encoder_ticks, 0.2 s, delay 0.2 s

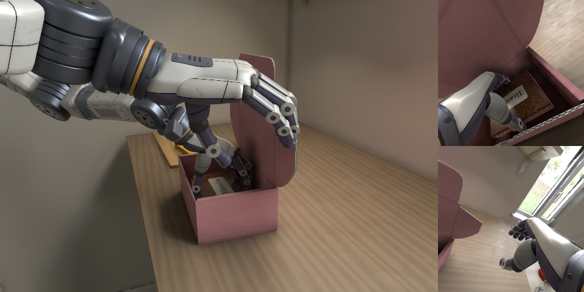R joints 79 63 -89 108 22 -52 87, 655 -302 1054, 44 7 -90, 88 -22 41, 60, tips 15 9 124, 21 84 126, 4 84 125, -12 85 122, -27 87 109. L joints 51 -1 -58 62 8 -68 56, 674 -49 869, 7 0 -100, -100 -1 -7, 96, tips 15 13 123, 21 -102 125, 4 -100 126, -13 -100 123, -28 -94 107. Torso joints 758. Base. Camera 538 -648 1181, 21 92 -33, 97 -23 -4
2948,2766,1030,3281,2301,1453,3035,60,15,9,124,21,84,126,4,84,125,-12,85,122,-27,87,109,2623,2033,1383,2751,2136,1270,2680,96,15,13,123,21,-102,125,4,-100,126,-13,-100,123,-28,-94,107,758,0,0,2048

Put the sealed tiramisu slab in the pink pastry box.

2988,2791,1008,3258,2378,1624,2851,60,15,9,124,21,84,126,4,84,125,-12,84,122,-28,87,109,2619,2032,1367,2726,2135,1298,2696,96,15,14,122,21,-105,124,4,-103,126,-13,-103,123,-28,-97,106,758,0,0,2048
